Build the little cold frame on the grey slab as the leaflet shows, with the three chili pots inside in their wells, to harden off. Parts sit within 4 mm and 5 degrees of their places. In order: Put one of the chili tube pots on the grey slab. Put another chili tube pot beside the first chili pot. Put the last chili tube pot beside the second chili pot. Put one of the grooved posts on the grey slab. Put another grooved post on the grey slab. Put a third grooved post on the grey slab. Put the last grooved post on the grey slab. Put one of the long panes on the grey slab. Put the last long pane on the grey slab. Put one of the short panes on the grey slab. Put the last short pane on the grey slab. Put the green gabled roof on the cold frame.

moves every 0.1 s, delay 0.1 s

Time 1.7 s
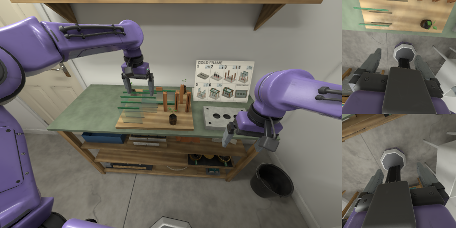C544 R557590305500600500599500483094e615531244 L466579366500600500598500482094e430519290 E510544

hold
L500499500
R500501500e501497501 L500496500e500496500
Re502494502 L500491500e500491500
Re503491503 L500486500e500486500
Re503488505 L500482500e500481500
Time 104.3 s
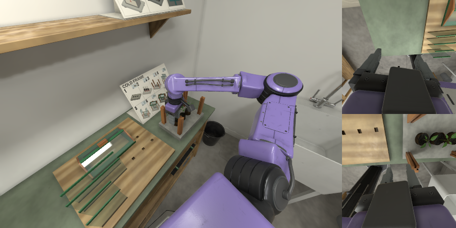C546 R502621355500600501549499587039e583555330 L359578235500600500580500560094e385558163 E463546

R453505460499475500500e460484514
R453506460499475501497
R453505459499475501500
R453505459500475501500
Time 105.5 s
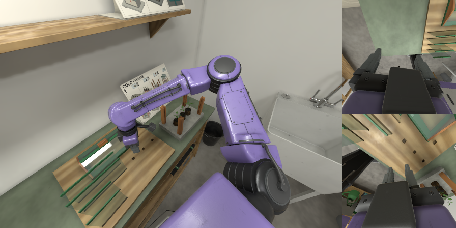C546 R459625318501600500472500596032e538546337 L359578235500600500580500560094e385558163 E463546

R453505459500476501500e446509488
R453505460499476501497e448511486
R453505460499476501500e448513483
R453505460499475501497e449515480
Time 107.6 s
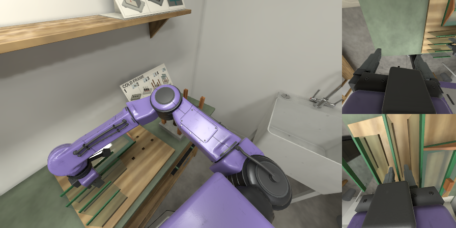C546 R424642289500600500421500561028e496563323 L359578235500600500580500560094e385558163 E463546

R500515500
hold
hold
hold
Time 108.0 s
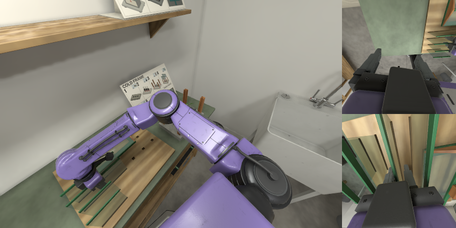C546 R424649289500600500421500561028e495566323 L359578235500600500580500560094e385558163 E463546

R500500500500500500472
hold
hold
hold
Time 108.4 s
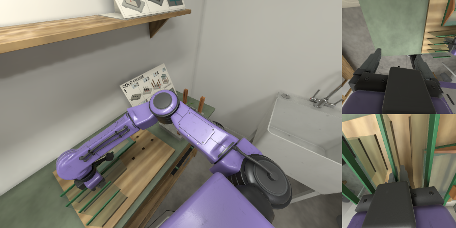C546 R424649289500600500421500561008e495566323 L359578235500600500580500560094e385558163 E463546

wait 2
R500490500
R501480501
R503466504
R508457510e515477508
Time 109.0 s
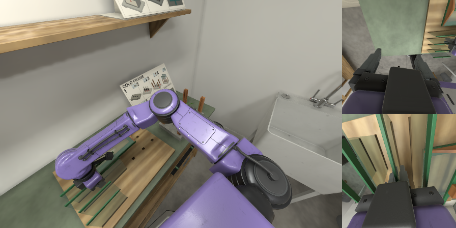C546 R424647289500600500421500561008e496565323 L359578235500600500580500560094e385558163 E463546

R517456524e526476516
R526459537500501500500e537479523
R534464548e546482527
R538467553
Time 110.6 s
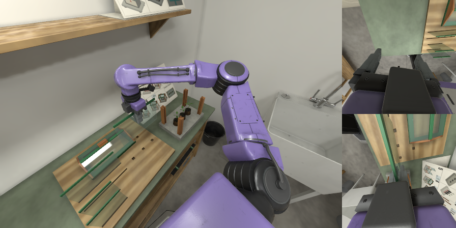C546 R464606346499600500423500563008e548550339 L359578235500600500580500560094e385558163 E463546

R542483560e526505499
R543489561500501500500e523509500
R543494561e520511500
R543497561500501499500e514511501
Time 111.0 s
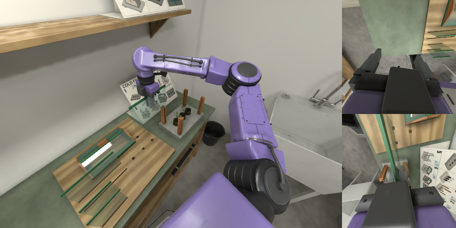C546 R476599365499600500423499564008e556551339 L359578235500600500580500560094e385558163 E463546

R543498561
R543499561501501500500
R543498561501501500500
R543499561
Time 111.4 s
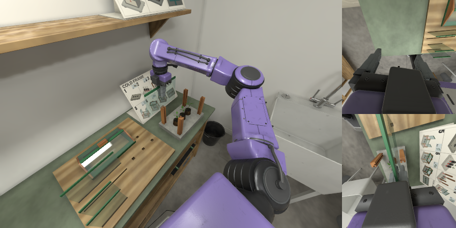C546 R489599383500600499423500564008e560554339 L359578235500600500580500560094e385558163 E463546

R542499559501501500500
R539501555e486509505
R530507542501501499500
R519514526
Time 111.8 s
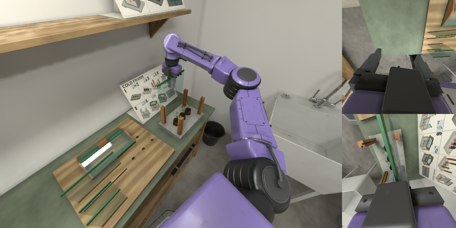C546 R502598402499600499424500565008e558556340 L359578235500600500580500560094e385558163 E463546

R510513513
hold
hold
hold
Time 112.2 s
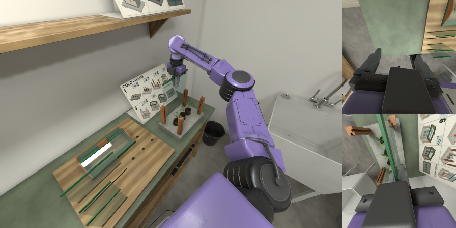C546 R507602409500600500424500565008e556559341 L359578235500600500580500560094e385558163 E463546

hold
R500501500
R500502500
R500504500
R500505500
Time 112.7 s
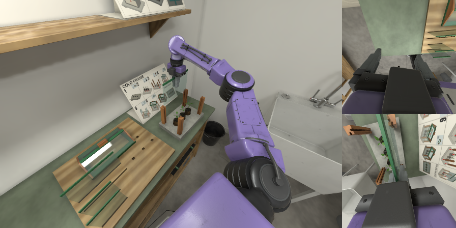C546 R507603409500600500424500565008e556559341 L359578235500600500580500560094e385558163 E463546

R500506499
R500507499
R500506499
hold
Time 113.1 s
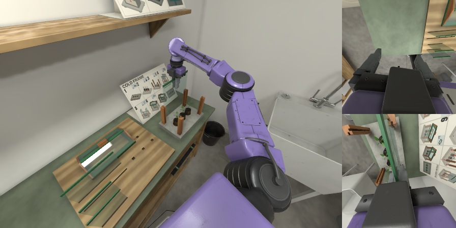C546 R507605409500600500424500565008e556560341 L359578235500600500580500560094e385558163 E463546

hold
R500500500
hold
hold
R500507500
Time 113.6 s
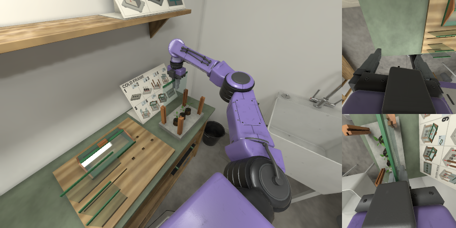C546 R507606409500600500424500565008e556560341 L359578235500600500580500560094e385558163 E463546

R500517500
R500528499
R500536499
R499544499
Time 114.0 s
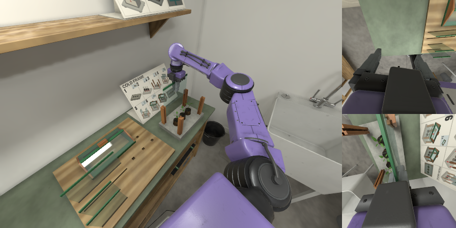C546 R507611409500600500424500565008e557561341 L359578235500600500580500560094e385558163 E463546

R500549500
R500552500e503520501
R500552500e501522502
R500547500
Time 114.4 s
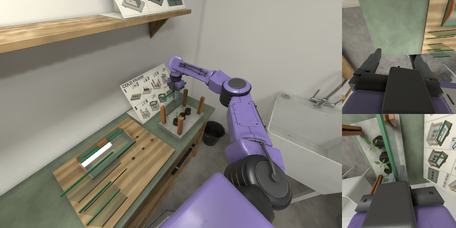C546 R507627409500600500424500565008e558566342 L359578235500600500580500560094e385558163 E463546

R500539499
R500529499
R500521499
R500513499
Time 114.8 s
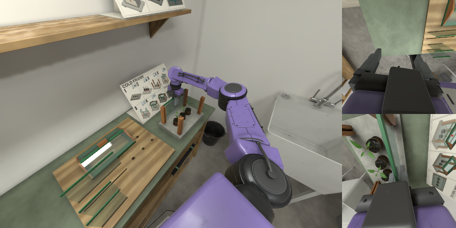C546 R507639409500600500424500565008e557572342 L359578235500600500580500560094e385558163 E463546

hold
hold
hold
hold
R500500500500500500516
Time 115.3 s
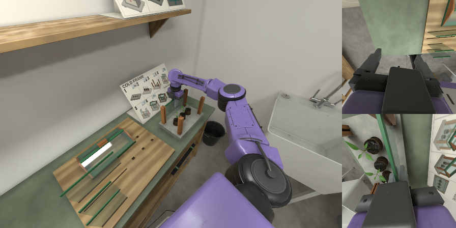C546 R507641409500600500424500565008e557573343 L359578235500600500580500560094e385558163 E463546

hold
hold
hold
hold
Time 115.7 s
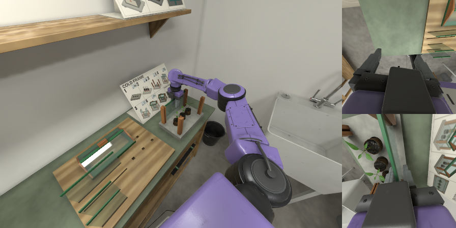C546 R507641409500600500424500565024e557573343 L359578235500600500580500560094e385558163 E463546

hold
R501488500
R500474500
R500456499
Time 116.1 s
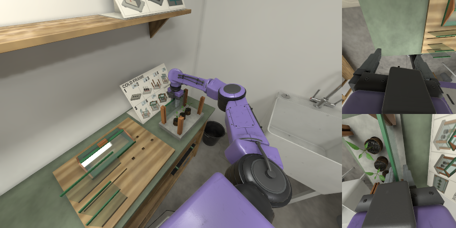C546 R507640409500600500424500565024e557573343 L359578235500600500580500560094e385558163 E463546

R497446495
R486448483e506481497
R474459468e507484497
R463474455e506487497
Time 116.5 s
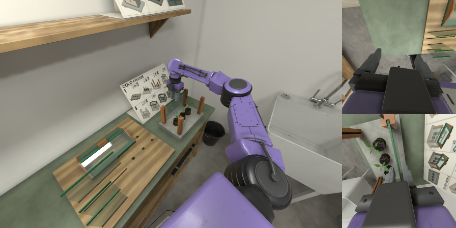C546 R505625406500600500424500565024e559567342 L359578235500600500580500560094e385558163 E463546

R457485447e503490498
R453493442e498492499
R452497440499499500500
R452501440
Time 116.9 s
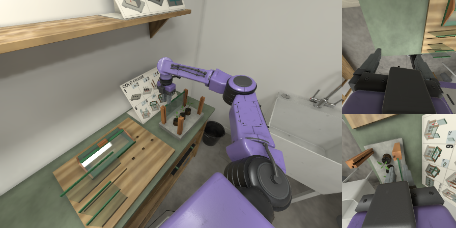C546 R492620390500600501424500565024e560563341 L359578235500600500580500560094e385558163 E463546

R452503440
R452505440499499500500e478494502
R452506440e474495502
R452507440e469496502
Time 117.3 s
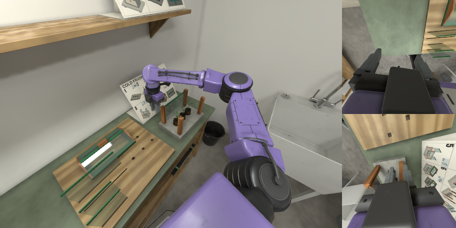C546 R476620372500600500424500565024e555560342 L359578235500600500580500560094e385558163 E463546

R452507440500499500500e466493500
R452506440e463494499
R452506441500499501503
R452506441
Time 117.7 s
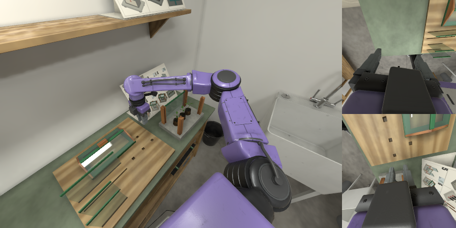C546 R461622354500600501423500564024e545559342 L359578235500600500580500560094e385558163 E463546

R452507441499499501500e454496493
R453506441e451497490
R452506441499499500500e449497486
R452506441500499500500e447497482
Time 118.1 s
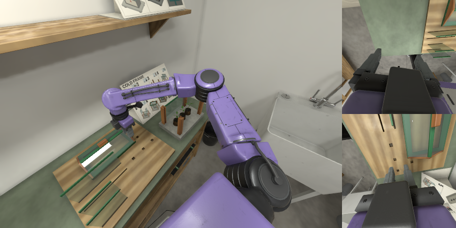C546 R446624335500600500423500563027e531557340 L359578235500600500580500560094e385558163 E463546

R452506440e447500479
R452506440e447501475
R453506441500499501500e447504472
R454506442e448505468
